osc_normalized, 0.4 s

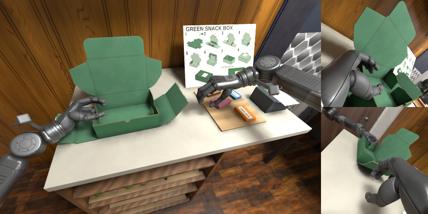R 510 -311 86, 6 41 -91, 22 89 41, 40, tips 15 19 125, 23 74 125, 7 74 125, -10 40 66, -21 39 59. L 565 81 80, 1 -100 -9, -99 0 -14, 35, tips 15 -22 124, 24 -71 126, 6 -72 125, -10 -40 66, -22 -40 59. Base. Head -14 34. Camera 160 -24 446, 69 -20 -69, -24 -97 4

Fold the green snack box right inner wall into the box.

[0.271, 0.062, -0.076, 0.017, -0.039, 0.210, 0.17, 0.000, 0.000, 0.000, 0.000, 0.000, 0.000, 0.000, 0.000, 0.000, 0.000, 0.000, 0.000, 0.000, 0.000, 0.000, 0.006, -0.001, -0.004, 0.000, 0.000, 0.000, 0.26, 0.000, 0.000, 0.000, 0.000, 0.000, 0.000, -0.004, -0.002, 0.007, 0.000, 0.000, 0.000, 0.000, 0.000, 0.000, 0.000, 0.000, 0.000, 0.000, 0.000]
